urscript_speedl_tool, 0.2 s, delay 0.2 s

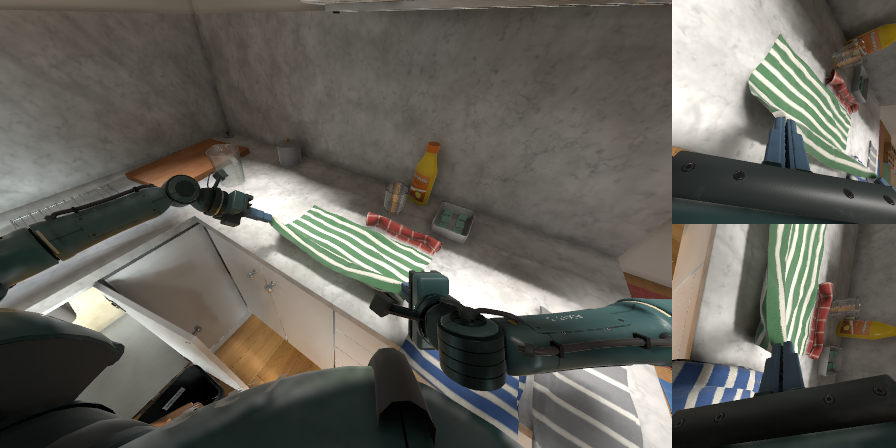R 146 402 248, 0 66 75, 0 -75 66, 1. L -195 407 477, 65 66 36, 76 -56 -33, 2. Base. Head 12 42. Camera 1432, 0 67 74, 100 0 0

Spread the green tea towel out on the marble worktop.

speedl(in_tool([0.032, -0.076, 0.004, 0.06, -0.02, 0.01]), a=5) # right
rq_move(255) # right
speedl(in_tool([-0.066, -0.047, 0.003, -0.07, -0.09, -0.12]), a=5) # left
rq_move(255) # left
set_base([0.000, 0.000, 0.00])
set_head([0.00, 0.00])
